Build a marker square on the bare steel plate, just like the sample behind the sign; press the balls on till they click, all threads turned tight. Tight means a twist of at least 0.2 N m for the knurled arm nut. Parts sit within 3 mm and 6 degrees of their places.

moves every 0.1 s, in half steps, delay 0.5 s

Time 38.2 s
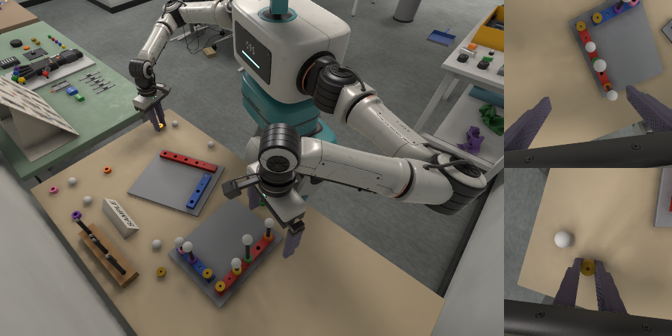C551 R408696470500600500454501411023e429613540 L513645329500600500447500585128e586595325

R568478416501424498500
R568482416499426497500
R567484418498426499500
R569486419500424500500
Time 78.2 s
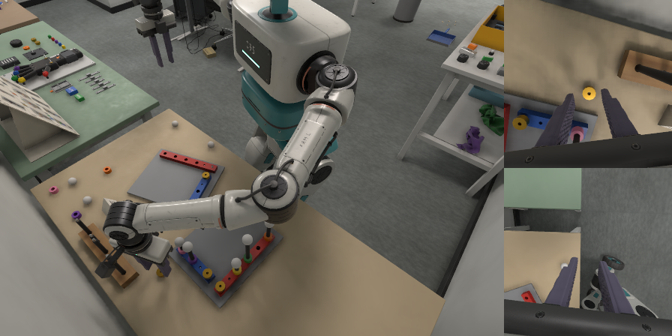C551 R419645505500600500575500567035e456594569 L440688321500600500405500531046e514610329

L498534504
L499536502
L502530501
L500518500
L500508500
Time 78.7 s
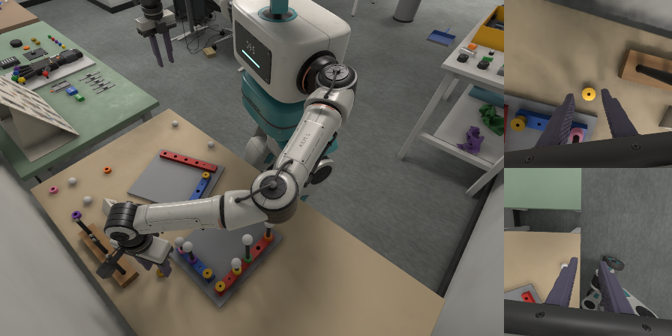C551 R419645505500600500575500566035e456594569 L440691322500600500405500531046e514611329

L500504500
hold
L500500500500500500474
hold
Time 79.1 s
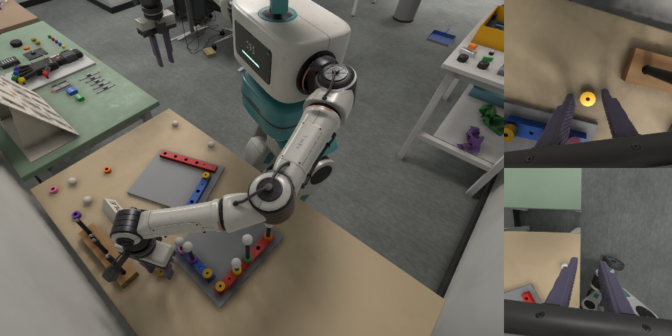C551 R419645505500600500575500567035e456594569 L440697322500600500405500531046e513614330

hold
hold
hold
hold
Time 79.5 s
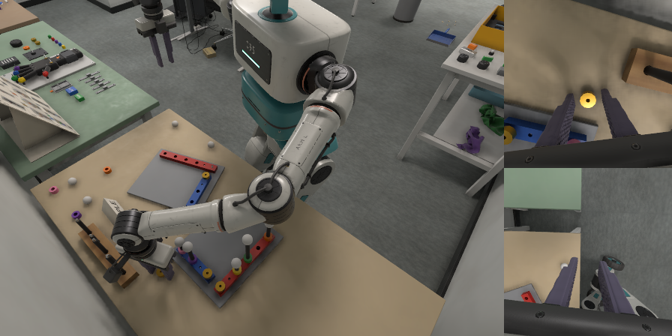C551 R419645505500600500575500567035e456594569 L440698322500600500405500531046e512615330

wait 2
L500486500
L500468500
L500442500
L500420500
L502412501
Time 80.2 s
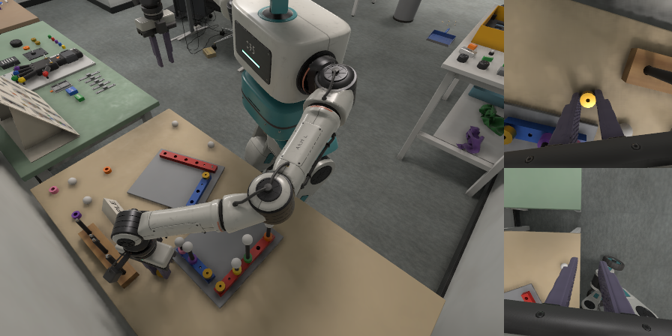C551 R419645505500600500575500567035e456594569 L439698322500600500405500531025e512615330

L504418506500496500500
L508434527500480500500
L515452550501464498500
L522466575501446498500e515482491
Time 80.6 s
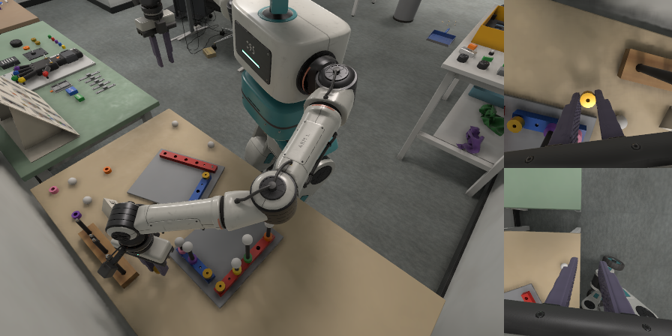C551 R419645505500600500575500567035e456594569 L439689322500600500405500531025e513612329

L527476593501432498500
L530484601502426501500
L530492605502424501500
L531498603503424499500
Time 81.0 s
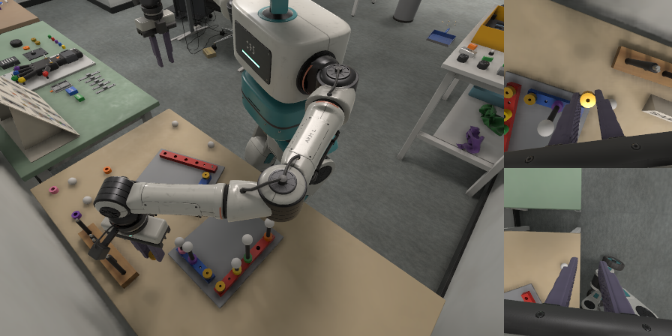C551 R419645505500600500575500566035e456594569 L441672326500600499402500521025e516604326

L531502603503424499500
L530506605503424499500
L530510605503424499500
L529512602501424498500
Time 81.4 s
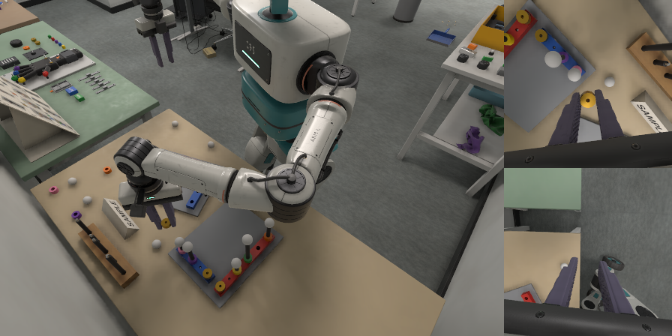C551 R419645505500600500575500566035e456595569 L447667347499600499405499470025e519602325

L529514602500424500500
L529520602500422500500
L531526603503422499500
L530532601502424501500
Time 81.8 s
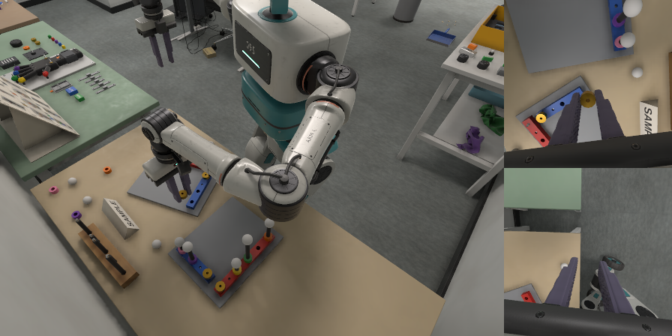C551 R419645505500600500575500566035e456595569 L454668370500600500436500423025e516604326

L528538595500428500500
L523544578500442500500
L517548556502458501500
L509540530502476501500
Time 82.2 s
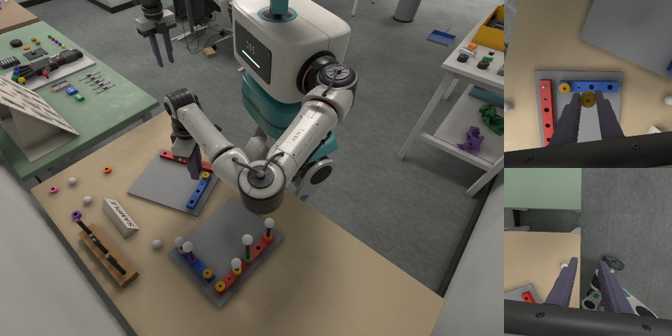C551 R419645505500600500575500566035e456595569 L460672393500600499489499401025e507608332

L502528510
L499514502
hold
hold
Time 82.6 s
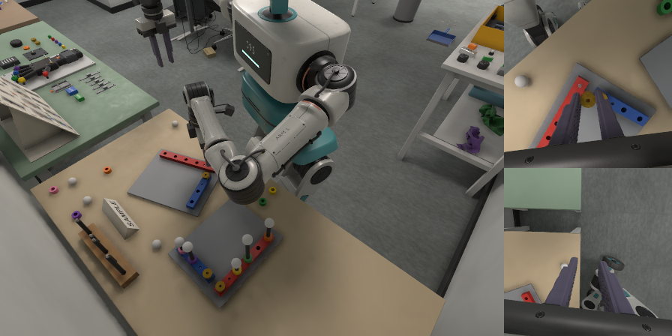C551 R419645505500600500575500566035e456595569 L466679410500600499533499406025e498616343

L498504499
L497510501
L499514502
L502512501
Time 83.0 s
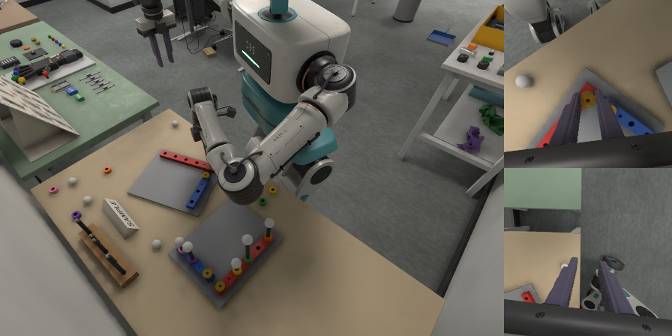C551 R419645505500600500575500567035e456595569 L467686414500600500543500410025e497621345

L502510501
L502510501
L500510500
L500510500
hold
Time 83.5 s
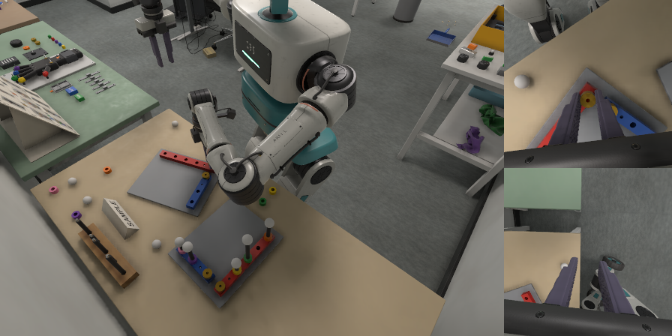C551 R419645505500600500575500567035e456595569 L467688414500600500543500410025e497622346

L498504499
hold
hold
L500502500500544500500e495482498
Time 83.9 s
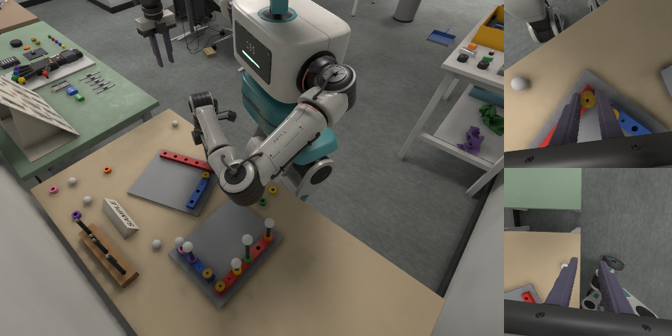C551 R419645505500600500575500566035e456595569 L467690414500600500543500410024e497623346

L500502500500590500500
L500500500500608500500
L500500500500608500500
L500500500500608500500
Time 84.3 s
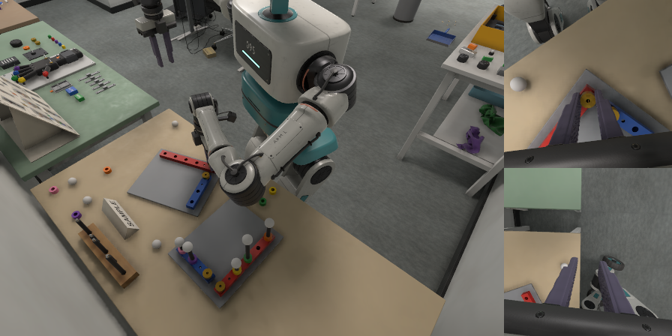C551 R419645505500600500575500567035e456595569 L467691414500600500542500409024e498623346

L500500500500608500500
L500500500500608500500
L500500500500608500500
L500500500500610500500
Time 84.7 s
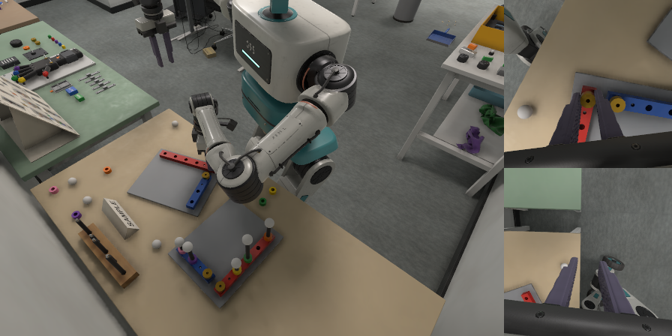C551 R419645505500600500575500567035e456594569 L467691414500600500489500401023e496618345

L500500500500610500500
L500500500500608500500
L500500500500608500500
L500500500500608500500
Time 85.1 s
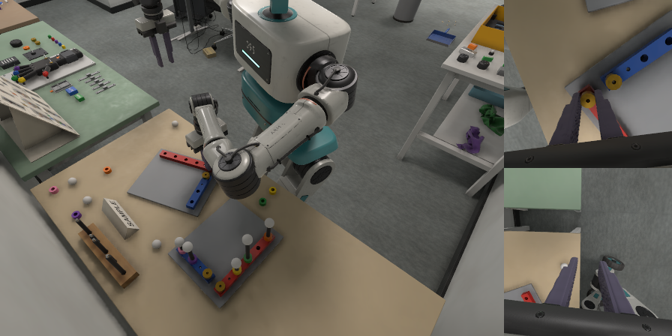C551 R419645505500600500575500566035e456594569 L467691414500600500420500440023e495613345

L500500500500608500500
L500500500500608500500
L500500500500608500500
L500500500500608500500
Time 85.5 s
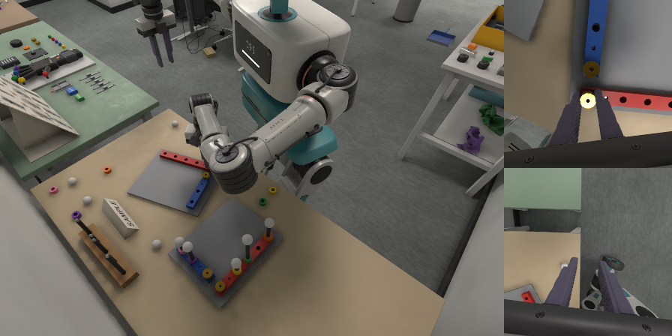C551 R419645505500600500575500566035e456594569 L467691414500600500402500519023e493609345

L500500500500610500500
L500500500500610500500e493478506
L500500500499608502500
L500500500499608502500
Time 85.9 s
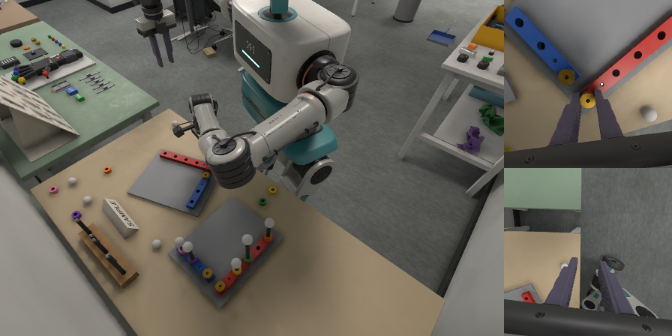C551 R419645505500600500575500566035e456594569 L467691414500600500448500585023e492605346

L500500500500602500500
L500500500500562500500
L500500500500522500500
hold
